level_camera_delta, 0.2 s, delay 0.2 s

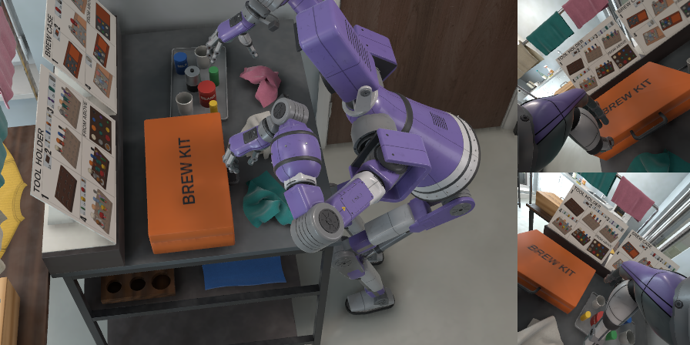R -91 1418 1412, 0 100 0, -99 0 -12, 96, tips 15 -12 123, 21 106 124, 4 106 125, -13 107 122. L -65 1512 1124, -7 100 -1, 99 7 12, 24, tips 15 -27 124, 21 -65 125, 4 -66 125, -12 -66 122. Base. Camera 2507, -1 81 58, 100 2 0

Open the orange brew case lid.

R500500500 L492519526500500503498t500499501i500500500m500501501r500500500 B500500500
